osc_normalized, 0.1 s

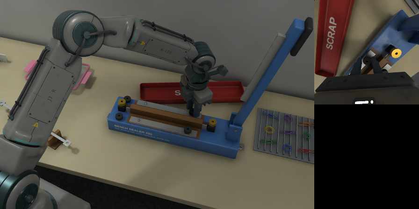R 587 -245 84, 0 -1 -100, -56 -83 0, 30. Base. Camera -138 -466 951, 60 29 -75, 45 -89 2

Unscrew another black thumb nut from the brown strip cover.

[0.000, 0.000, 0.000, 0.001, 0.000, -0.004, 1.00, 0.000, 0.000, 0.000]
